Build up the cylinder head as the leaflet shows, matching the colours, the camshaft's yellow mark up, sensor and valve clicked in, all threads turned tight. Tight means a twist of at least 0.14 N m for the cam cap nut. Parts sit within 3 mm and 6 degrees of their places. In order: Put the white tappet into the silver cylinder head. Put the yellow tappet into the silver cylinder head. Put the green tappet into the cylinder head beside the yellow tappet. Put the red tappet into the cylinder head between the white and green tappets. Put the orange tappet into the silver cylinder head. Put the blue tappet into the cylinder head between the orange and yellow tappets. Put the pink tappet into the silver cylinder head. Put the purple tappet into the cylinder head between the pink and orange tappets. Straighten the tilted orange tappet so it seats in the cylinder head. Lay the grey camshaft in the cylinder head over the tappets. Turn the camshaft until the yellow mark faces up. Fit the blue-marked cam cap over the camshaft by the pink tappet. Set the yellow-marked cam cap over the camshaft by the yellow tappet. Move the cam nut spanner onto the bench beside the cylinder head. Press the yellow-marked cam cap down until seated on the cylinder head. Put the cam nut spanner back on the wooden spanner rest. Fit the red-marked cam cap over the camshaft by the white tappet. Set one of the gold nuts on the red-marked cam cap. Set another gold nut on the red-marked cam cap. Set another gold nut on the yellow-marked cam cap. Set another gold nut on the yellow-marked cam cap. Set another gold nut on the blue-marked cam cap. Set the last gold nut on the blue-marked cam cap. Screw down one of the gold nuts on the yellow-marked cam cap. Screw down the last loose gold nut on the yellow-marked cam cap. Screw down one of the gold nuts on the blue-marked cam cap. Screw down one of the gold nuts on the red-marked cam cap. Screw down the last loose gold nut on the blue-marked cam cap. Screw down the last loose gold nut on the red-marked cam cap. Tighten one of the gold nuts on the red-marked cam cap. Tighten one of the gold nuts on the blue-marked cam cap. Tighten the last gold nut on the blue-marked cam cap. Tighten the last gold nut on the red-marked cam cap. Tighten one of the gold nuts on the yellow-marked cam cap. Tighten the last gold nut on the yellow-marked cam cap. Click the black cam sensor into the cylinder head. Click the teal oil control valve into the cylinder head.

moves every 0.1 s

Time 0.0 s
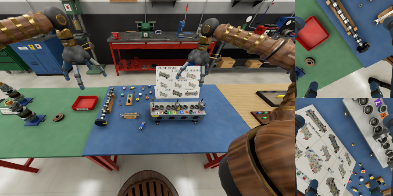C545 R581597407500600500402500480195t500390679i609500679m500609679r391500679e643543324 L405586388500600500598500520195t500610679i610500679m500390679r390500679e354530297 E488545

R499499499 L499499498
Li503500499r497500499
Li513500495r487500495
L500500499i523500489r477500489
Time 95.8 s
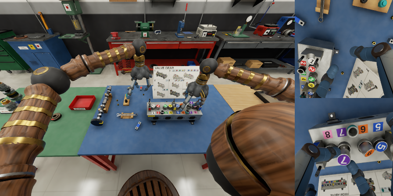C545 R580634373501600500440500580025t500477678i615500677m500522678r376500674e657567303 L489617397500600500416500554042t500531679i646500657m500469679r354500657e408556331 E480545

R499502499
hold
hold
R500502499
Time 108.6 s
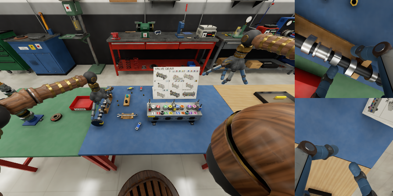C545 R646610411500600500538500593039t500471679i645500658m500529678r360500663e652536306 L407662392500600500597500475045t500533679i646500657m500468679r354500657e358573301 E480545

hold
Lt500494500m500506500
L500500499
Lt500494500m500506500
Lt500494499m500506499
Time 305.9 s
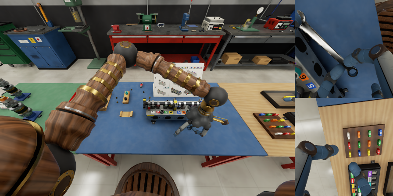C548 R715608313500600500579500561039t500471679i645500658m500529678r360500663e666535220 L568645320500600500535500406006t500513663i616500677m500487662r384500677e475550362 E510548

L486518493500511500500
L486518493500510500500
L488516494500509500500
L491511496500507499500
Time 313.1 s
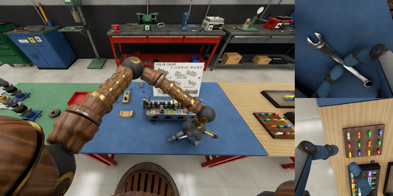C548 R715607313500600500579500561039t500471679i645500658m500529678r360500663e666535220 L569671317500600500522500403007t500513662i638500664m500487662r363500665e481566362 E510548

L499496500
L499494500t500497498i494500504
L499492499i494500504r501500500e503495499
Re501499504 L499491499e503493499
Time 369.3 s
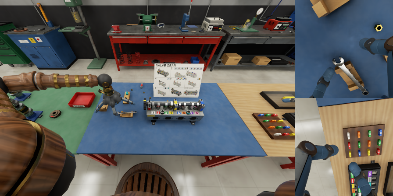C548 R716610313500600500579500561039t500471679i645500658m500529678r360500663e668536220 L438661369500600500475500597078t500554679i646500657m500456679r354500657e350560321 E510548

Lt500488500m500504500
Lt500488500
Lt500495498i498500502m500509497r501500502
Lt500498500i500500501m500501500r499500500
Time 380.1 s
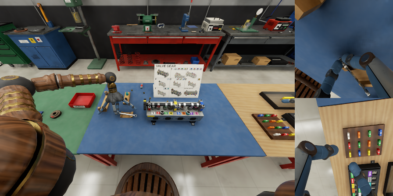C548 R716611313500600500579500561039t500471679i645500658m500529678r360500663e668536220 L440669365505590458489543590003t500508678i642500661m501485680r354500657e359572332 E510548

Lm499507496
Lm499504497
Lt500498499m498502498
Lm498500499
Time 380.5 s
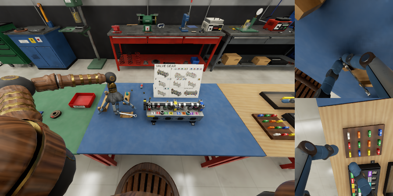C548 R716611313500600500579500561039t500471679i645500658m500529678r360500663e668536220 L440669365505590458489543590003t500508678i642500661m500485679r354500657e359572332 E510548

Lt500497499m497500499
L499500498
hold
L499499497
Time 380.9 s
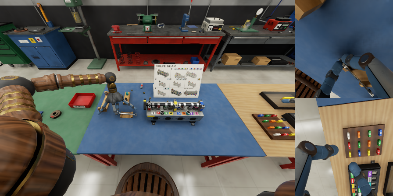C548 R716611313500600500579500561039t500471679i645500658m500529678r360500663e668536220 L440669365505590458489543590004t500507678i642500661m499483679r354500657e359572332 E510548

hold
L499499498t500501500i501500499m502502500
L499498498m504504500
Lt500502499m505505499
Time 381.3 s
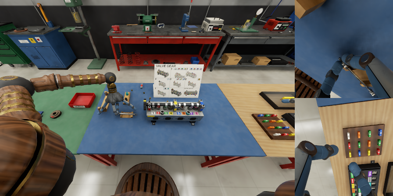C548 R716611313500600500579500561039t500471679i645500658m500529678r360500663e668536220 L440668364505591458489543590004t500508678i641500662m500484680r354500657e359572331 E510548

L499498499m504506498
Lt500500499
Lt500498499m498502498
Lt500496500m495497500
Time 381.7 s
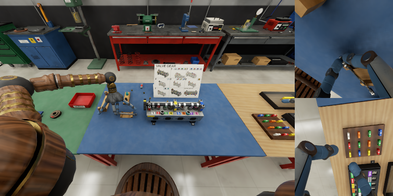C548 R716611313500600500579500561039t500471679i645500658m500529678r360500663e668536220 L440668364505590458489543590002t500510677i640500663m503488678r354500657e358572331 E510548

Lt500492498m492495501
Lt500491497m492500501
Lt500494498m494505499
Lt500500501m497505499
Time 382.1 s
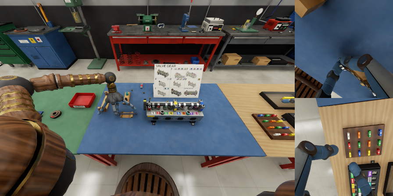C548 R716611313500600500579500561039t500471679i645500658m500529678r360500663e668536220 L440668364505590458489543590000t500503676i640500663m496484680r354500657e358572331 E510548

Lt500506502m502505499
Lt500508502m505505499
Lt500505499m508505499
hold
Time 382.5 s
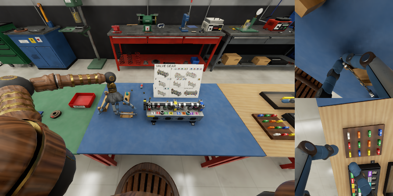C548 R716611313500600500579500561039t500471679i645500658m500529678r360500663e668536220 L440668364506590458489543590003t500510678i640500663m501487680r354500657e358572331 E510548

hold
hold
hold
L499500499502500500500t500495500i501500499m494503498
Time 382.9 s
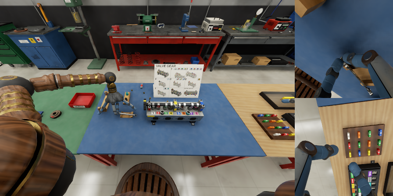C548 R716611313500600500579500561039t500471679i645500658m500529678r360500663e668536220 L440668364505590458489543590003t500511677i640500663m504488680r354500657e358572331 E510548

L499499499504499500500t500493499m492504497
L499499499507499499500t500493499m492504497
L499499498509498499500t500493498m492507496
L499499498510498499500m494510494e490494488
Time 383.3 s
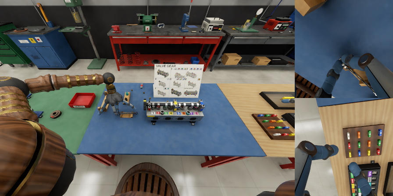C548 R716611313500600500579500561039t500471679i645500658m500529678r360500663e668536220 L440668364507594467487534593000t500506678i638500664m499486681r354500657e355570327 E510548

L499499498511498499500t500496498m496511494
L499500498512498499500
L499500498512498499500
L498500498512498499500
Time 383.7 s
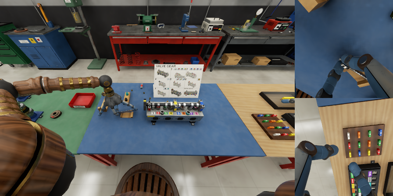C548 R716611313500600500579500561039t500471679i645500658m500529678r360500663e668536220 L440668364508598483485518597000t500506678i638500664m496487680r354500657e350568321 E510548

L498500498511497499500e490495487
L499500498511497499500
L499499498512498499500
L499499498511498499500
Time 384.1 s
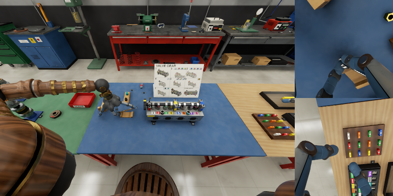C548 R716610313500600500579500561039t500471679i645500658m500529678r360500663e668536220 L439667365510600501482501598000t500506678i638500664m495488679r354500657e346566314 E510548

L500500498509498500500
L499500498507499500500
L499500498505500500500
L499501499503500500500
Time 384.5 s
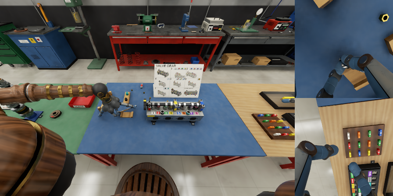C548 R716610313500600500579500561039t500471679i645500658m500529678r360500663e668536220 L440667365510599512480490597000t500506678i638500664m494489679r354500657e344567311 E510548

hold
hold
hold
L499500500500501500500
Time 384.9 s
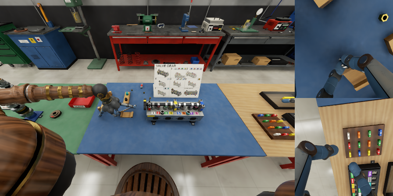C548 R716610313500600500579500561039t500471679i645500658m500529678r360500663e668536220 L440667365510599513480489597000t500506678i638500664m494489679r354500657e344567310 E510548

L499500500500503500500
L499500500500504500500
L499500500500505500500
L499500499500507499500
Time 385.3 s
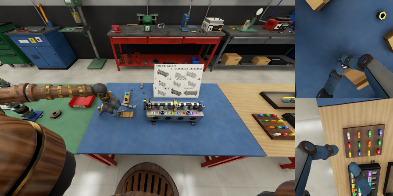C548 R716610313500600500579500561039t500471679i645500658m500529678r360500663e668536220 L440667365510599512487489599000t500506678i638500664m494489679r354500657e344567311 E510548

L499500499500508499500
L499500500500508500500
L499500500500508500500
L499500500500507500500
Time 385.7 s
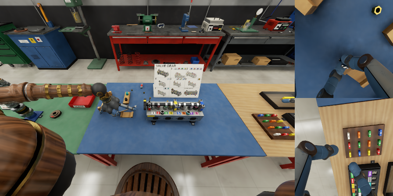C548 R716610313500600500579500561039t500471679i645500658m500529678r360500663e668536220 L440667365512599510499490599000t500506678i638500664m494490678r354500657e344565310 E510548

L499500500500506500500
L499500499500506500500
L499500499501505500500
hold
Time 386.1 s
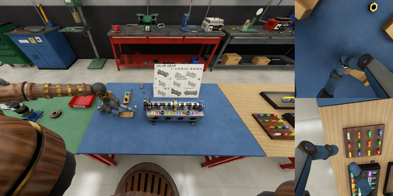C548 R716610313500600500579500561039t500471679i645500658m500529678r360500663e668536220 L440667365513599510507489599000t500506678i638500664m493490678r354500657e344564310 E510548

hold
L500501499500498500500
L500501499500496500500
L499501499500495499500
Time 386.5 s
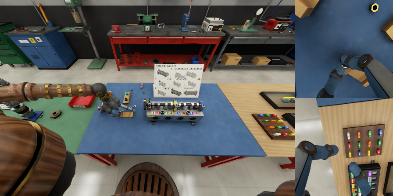C548 R716610313500600500579500561039t500471679i645500658m500529678r360500663e668536220 L440667365512599511503489599000t500506678i638500664m493490678r354500657e344565310 E510548

L499501500500494499500
L499501500500493500500
L499501501500493500500
L499501502500494500500
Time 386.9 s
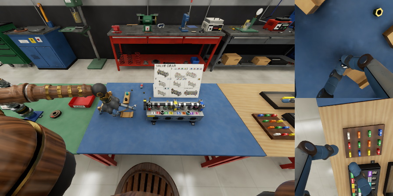C548 R716610313500600500579500561039t500471679i645500658m500529678r360500663e668536220 L440667365512599512493489599000t500506678i638500664m494490678r354500657e343566310 E510548

L499501502500495500500
L499500502500496500500
hold
L499501500500499500500
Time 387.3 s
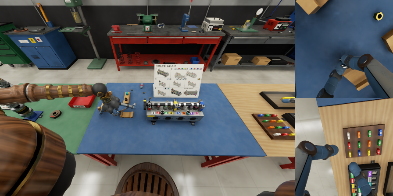C548 R716610313500600500579500561039t500471679i645500658m500529678r360500663e668536220 L439667366511599512489489599000t500506678i638500664m494490678r354500657e344567310 E510548

L499501500
hold
hold
L499500498500501500500
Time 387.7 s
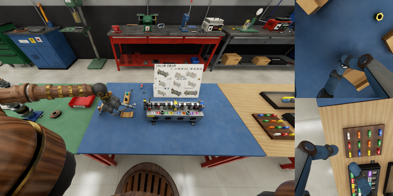C548 R716610313500600500579500561039t500471679i645500658m500529678r360500663e668536220 L439667366511599512488489599000t500506678i638500664m494490678r354500657e344567311 E510548

L499500497500502500500
L499500497500504500500
L499500497500506500500
L499500496500507500500e500496501
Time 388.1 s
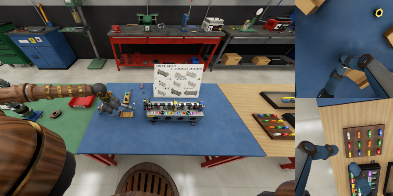C548 R716610313500600500579500561039t500471679i645500658m500529678r360500663e668536220 L439667365512599511495489599000t500506678i638500664m493491678r354500657e343566310 E510548

L499500496500507500500e500496501
L499500496500506500500e499495500
L499500497500505500500
L499498497500503500500
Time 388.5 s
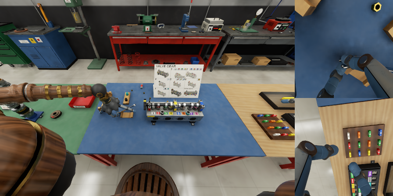C548 R716611313500600500579500561039t500471679i645500658m500529678r360500663e668536220 L439668364512599510504489599000t500506678i638500664m493491678r354500657e343565310 E510548

L499497498500502500500
hold
hold
hold
